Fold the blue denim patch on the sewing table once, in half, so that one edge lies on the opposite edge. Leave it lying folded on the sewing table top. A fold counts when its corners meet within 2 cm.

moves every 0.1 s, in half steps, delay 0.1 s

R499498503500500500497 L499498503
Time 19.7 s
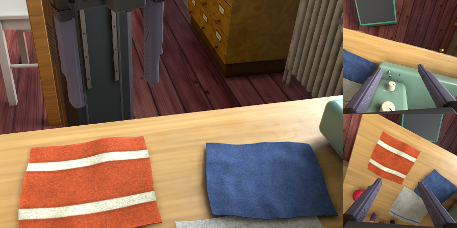C536 R486563348500600500584500554080e416513359 L574558395500600500584500555080e582509469

R508504506500512500500
R523512512500528500492
R538522519501548502500
R550530526501562502495
R558534530501570502500
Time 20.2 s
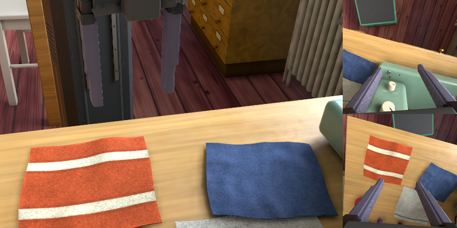C536 R494567351499600501597501525067e423513357 L574558395500600500584500555080e582509469

R560534529501572502495
R558534530500574500500
R557534528500574500495e558502496
R555534528500574500500e561502499
R557532528500572500495
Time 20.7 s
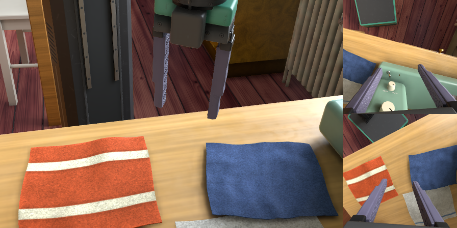C536 R508576358497600502594503465057e436514355 L574558395500600500584500555080e582509469

R558532530500572500500
R558534530500574500495
R558534530500574500500
R558534530500572500500
R550536526500566500500
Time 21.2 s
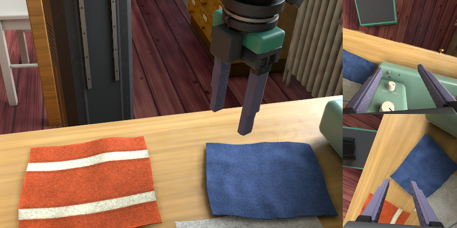C536 R524585365498600504552505414047e453516357 L574558395500600500584500555080e582509469

R538540519502556499500
R522540510502538499500
R508534504499520498497
R501520502499508498500
R498508501
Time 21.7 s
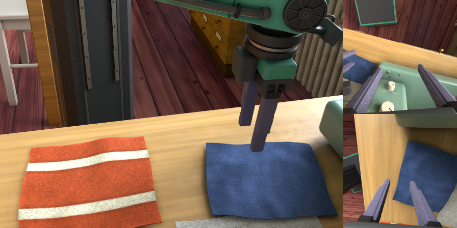C536 R532595369499600505517506402044e462522360 L574558395500600500584500555080e582509469

hold
hold
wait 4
R496496501
R494496502
hold
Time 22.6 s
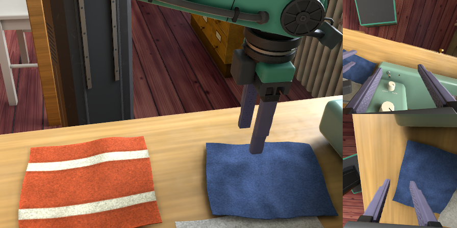C536 R532596369499600506517506402044e462522359 L574558395500600500584500555080e581509469

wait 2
R500500500
R502504499498502501500
R504508499
R502510499
R498510501
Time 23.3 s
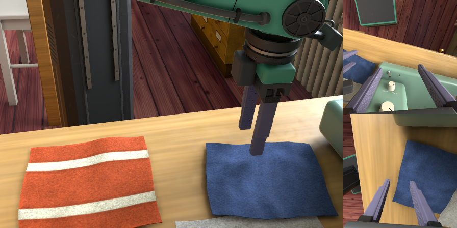C536 R532597369499600505516505401044e462522360 L574558395500600500584500555080e582509469

R498510501
R498510501
R498510501
R498510501
R498510501
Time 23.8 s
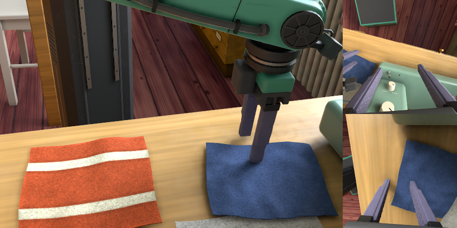C536 R532600369499600505516505401044e463524360 L574558395500600500584500555080e582509469

R498498501
hold
hold
hold
hold
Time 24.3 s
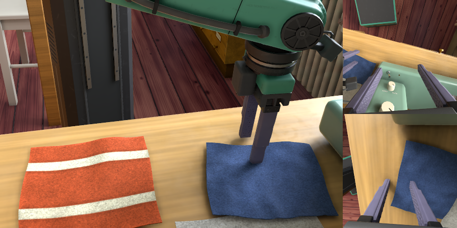C536 R532600368499600505516505401044e463524360 L574558395500600500584500555080e582510469

hold
R487502513500496500500
R477502526500492500500
R464502539500490500500
R458502547502488499500
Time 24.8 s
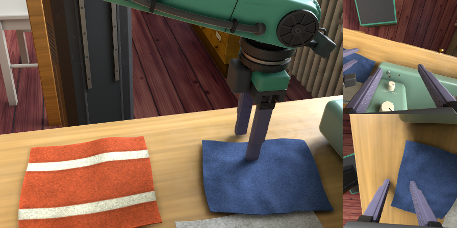C536 R530600371499600504519504402044e461524359 L574558395500600500584500555080e582509469

R456502552502488499500
R456504552500490500500
R454504553496490499500
R456506552491490499500
R464506545486492496500
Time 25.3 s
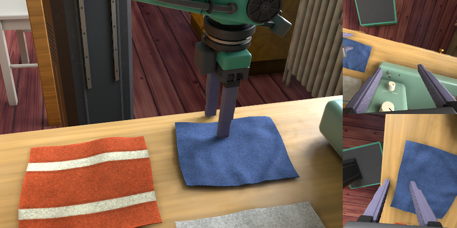C536 R520600383500600502529502404044e455522357 L574558395500600500584500555080e582509469

R470508537482498495500
R476510529475500493500
R477510526470500493500
R481510521470500491500
R484510516470500491500
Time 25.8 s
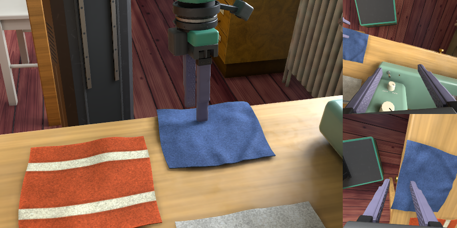C536 R513602393507597478531477408045e461516360 L574558395500600500584500555080e582509469

R489510512472500492500
R492508509477500493500e546494525
R496506506487500494500
hold
hold
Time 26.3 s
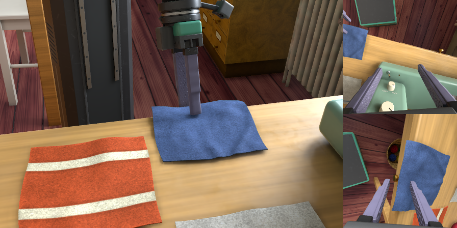C536 R511603394514590459528457414045e470515365 L574558396500600500584500555080e582509469

hold
R498498501501500502500
R499492498501502502500
R507492489503508501500
R513494481503514501500
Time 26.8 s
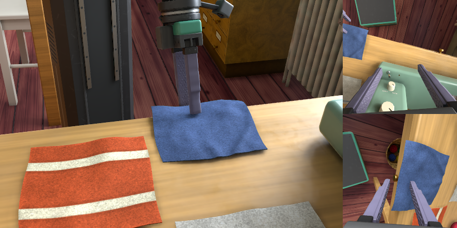C536 R511602394513590459528457414044e470514365 L574558395500600500584500555080e582509469

R515498481501518502500
R515496481501516502494
R511486482500510500500
R504478486499504498492
R499484492
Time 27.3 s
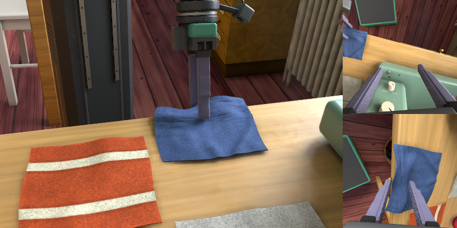C536 R515601389507591459518458411038e470515364 L574558395500600500584500555080e582509469

hold
hold
R498498501500500500464
hold
hold
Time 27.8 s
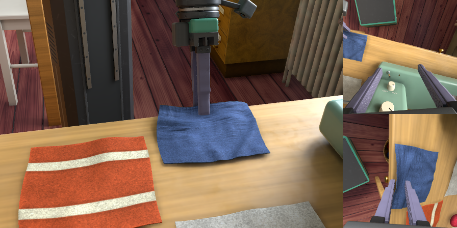C536 R515599388507591459517458411007e468514364 L574558395500600500584500555080e582509469

hold
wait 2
R500492494509500501500
R500484487520500502500
R500478479529500505500
R502474474533500506500
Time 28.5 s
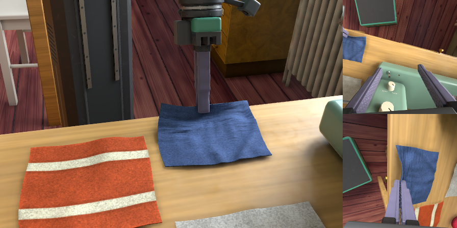C536 R516597386506594467518467407002e461513360 L574558395500600500584500555080e582509469

R503472472535500505500
R503472472535500505500
R503478472536502507500
R503482472536502507500
R505492469535500505500
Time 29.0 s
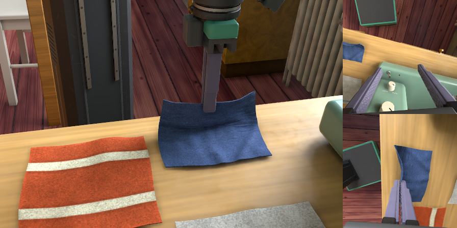C536 R517590379499600500518500402002e450518356 L574558395500600500584500555080e582509469

R504502467535500505500
R504512467535500505500
R505520469533500506500
R504528473531500505500
R502530480528500503500
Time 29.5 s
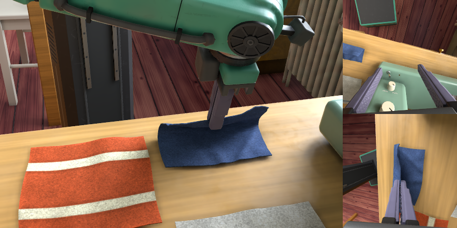C536 R519592370494595530517530406002e451525356 L574558395500600500584500555080e582509469

R500526485522500503500
R499520490513500502500
R501510496507500502500
hold
hold
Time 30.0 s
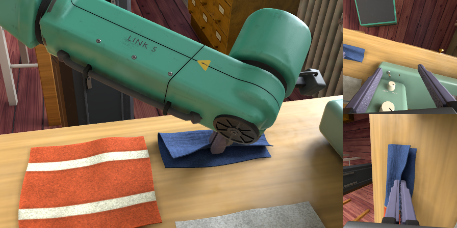C536 R519598367491588546516547413002e456532358 L574558395500600500584500555080e582509469

hold
R492498501
R489498499499500498516
R491498499
hold
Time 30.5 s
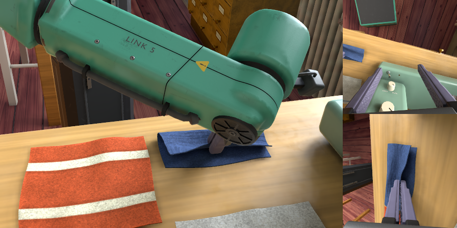C536 R518598366492588546516547413002e455532358 L574558395500600500584500555080e582509469

hold
hold
hold
hold
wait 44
R499488496
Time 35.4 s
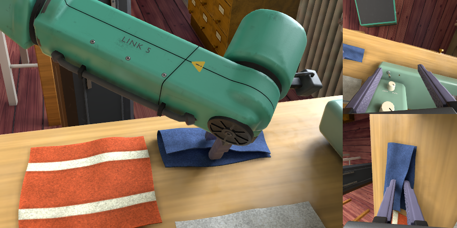C536 R518598366492588546516547413018e454532357 L574558395500600500584500555080e582509469

R499476492498500501507
R501458489496500499500
R501442491489500497522
R497426499480502496500
R496418506471502495510
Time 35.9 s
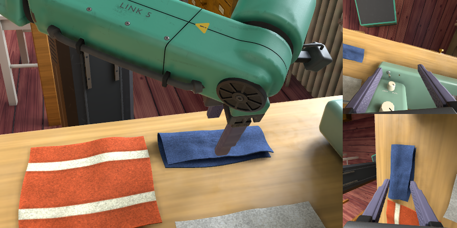C536 R519588364493591541516542411046e453528357 L574558395500600500584500555080e582509469

R495428510473500496500
R496446508482500497500
R499472503491500499500
hold
R498498501
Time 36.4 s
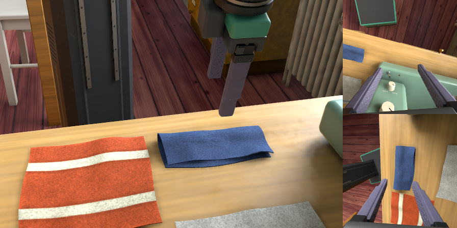C536 R518574365496597524517525405056e448517356 L574558395500600500584500555080e582509469

hold
hold
hold
hold
hold
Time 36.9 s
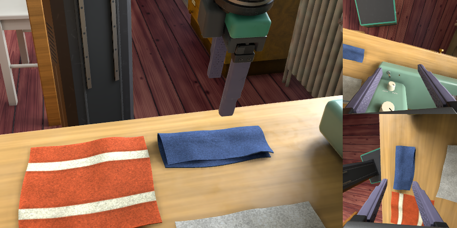C536 R518574365496597525517525405056e448517356 L574558395500600500584500555080e582509469

hold
hold
hold
hold
hold
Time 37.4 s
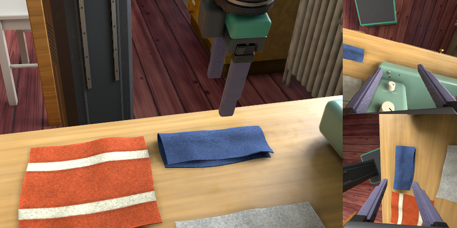C536 R518574365496597525517525405056e448517356 L574558395500600500584500555080e582509469

done
